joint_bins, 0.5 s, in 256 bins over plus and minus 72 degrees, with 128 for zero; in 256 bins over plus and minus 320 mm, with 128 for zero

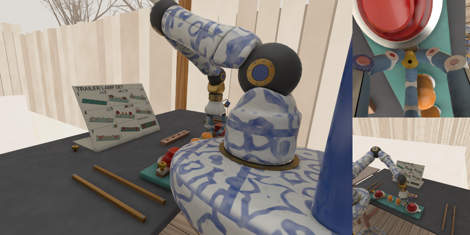R joints 5 62 -66 115 73 53 116, 300 -364 60, 0 -10 -100, -69 72 -7, 17, tips 0 -18 146, 14 7 146, -13 8 146. Torso joints 584. Base. Camera 0 419 319, 53 -82 -23, -83 -55 3

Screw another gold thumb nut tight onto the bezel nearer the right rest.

128 128 128 128 128 128 128 40 128 118 133 141 134 137 119 138 135 128 128 128 128
